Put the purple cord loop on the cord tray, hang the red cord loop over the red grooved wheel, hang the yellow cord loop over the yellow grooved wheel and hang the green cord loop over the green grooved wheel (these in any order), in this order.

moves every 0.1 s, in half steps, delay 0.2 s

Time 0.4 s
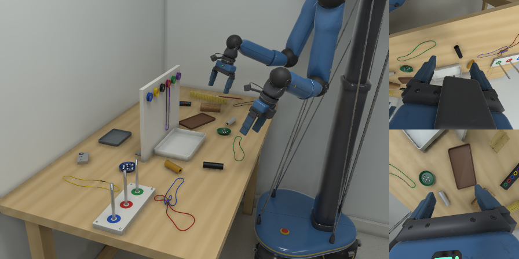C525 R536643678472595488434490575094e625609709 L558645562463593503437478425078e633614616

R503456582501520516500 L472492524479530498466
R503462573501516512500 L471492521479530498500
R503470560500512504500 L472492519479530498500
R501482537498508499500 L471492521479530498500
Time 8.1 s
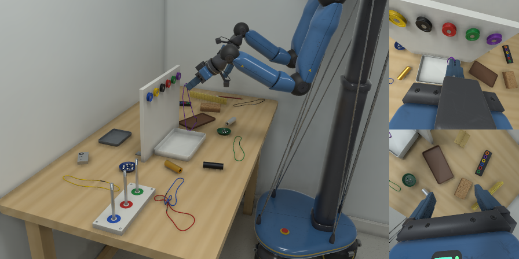C525 R538630703459591494451484586094e633612716 L499626620433570524533500594001e614612612

L491584464492500480500
L489582461494500481500
L487582460493500483500
L485582459495498484500
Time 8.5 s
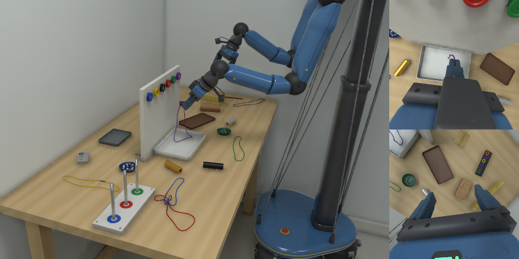C525 R537631703459591494451484586094e633612716 L497647613444581520533500594001e608611611

L487582460496498487500
L487576460496500491500
L490566463
L491556469
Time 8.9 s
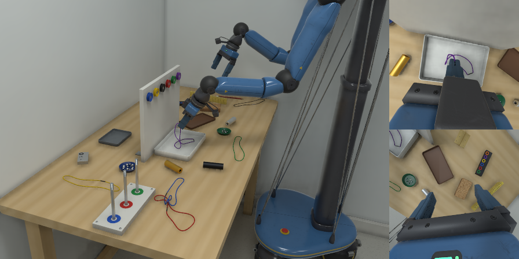C525 R537631703459591494451484586094e633612716 L494665604454587517532499595001e599608608

L495546475
L495538479
L495526484
L498518490
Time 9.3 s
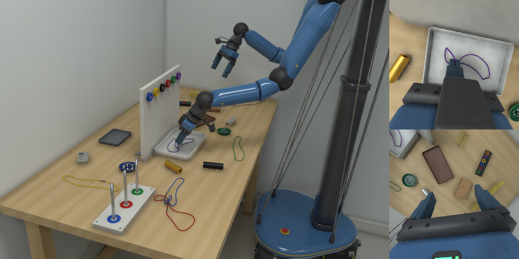C525 R537631703459591494451484586094e633612716 L491679597456588516533499594001e593605605

L499508497
hold
L500498500
hold
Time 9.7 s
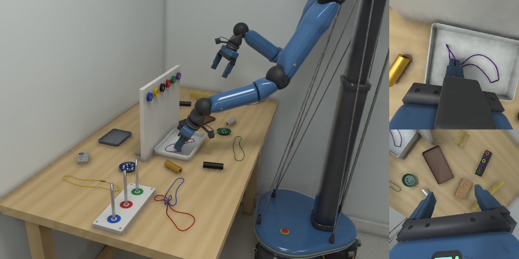C525 R537631703459591494451484586094e633612716 L491683595456588516533499595001e590604603

hold
L500500500500500500519
hold
hold
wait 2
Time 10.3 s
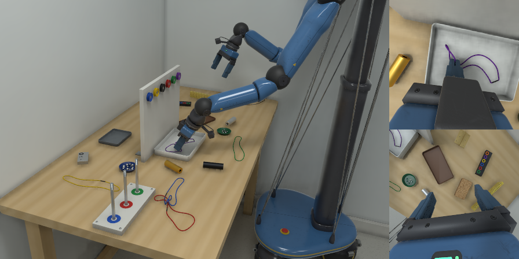C525 R537631703459591494451484586094e633612716 L491683595456588516533500595004e590604603

hold
hold
hold
L504482500493506501500
L512462499486514502500
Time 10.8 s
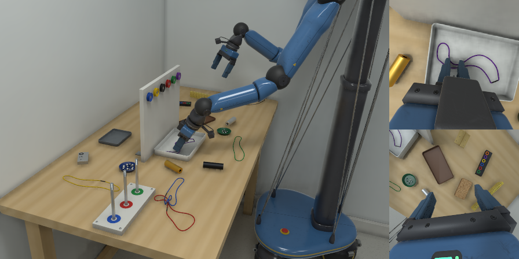C525 R537631703459591494451484586094e633612716 L491683595456588516533500595020e590604603

L522450500479518502500
L529446501474520502500
L536448505472522501500
L541454508471522499500
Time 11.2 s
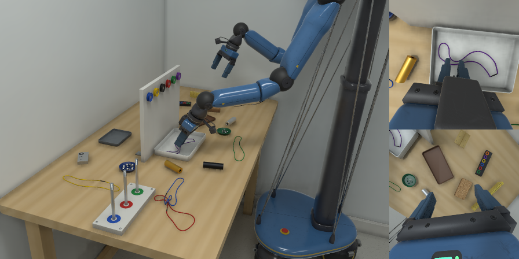C525 R537631703459591494451484586094e633612716 L493676595456589511541509591020e595607605

L547460509472522497500
L553462511473524495500
L562466514478528495500
L570470518484532496500
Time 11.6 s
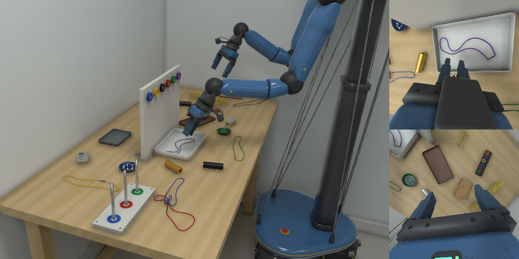C525 R537631703459591494451484586094e633612716 L502666596457590499555528579020e607611609

L574476518487534495500
L576480519488534494500
L578488522488534494500
L578494522488534494500
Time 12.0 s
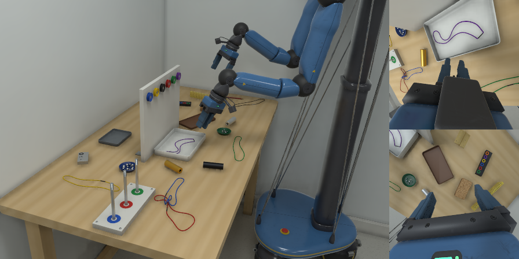C525 R537631703459591494451484586094e633612716 L517659600459591496572536559020e620613612

L577500521488534492500
L572506521491532486500
L568512521491530482500
L562518519492530480500
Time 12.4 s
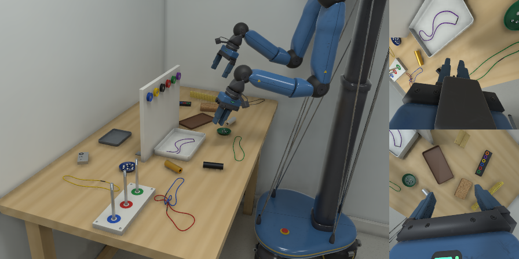C525 R537631703459591494451484586094e633612716 L532657604462592497585537538020e635614613

L561528518494530481500
L554534517496530482500
L539536511496524487500
L523536507496518491500
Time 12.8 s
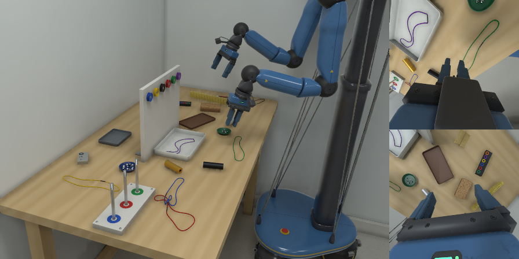C525 R537631703459591494451484586094e633612716 L549661609475597499596525512020e643613614

L512526504496512494500
L504512500499506497500
L500504500
hold
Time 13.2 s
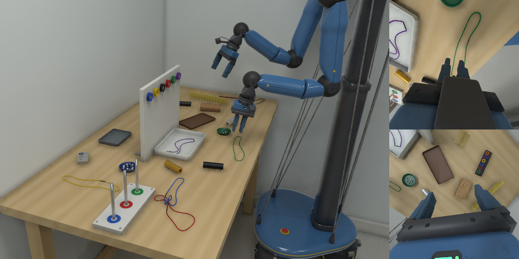C525 R537631703459591494451484586094e633612716 L555668611482598499598517496020e645613613

L500500500500500500500
hold
L499504497501500498500
L494528490500498491500
L490552484501496485500
